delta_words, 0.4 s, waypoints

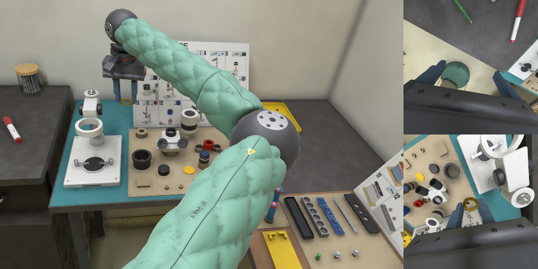R -173 496 826, 0 100 0, -100 0 1, 35. L -581 424 595, 0 100 0, 90 0 44, 110. Camera 680, 6 59 81, 100 -10 0

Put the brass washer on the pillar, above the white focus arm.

R left 63 up 60 near 1 cw 12 close 8 L left 1 down 1
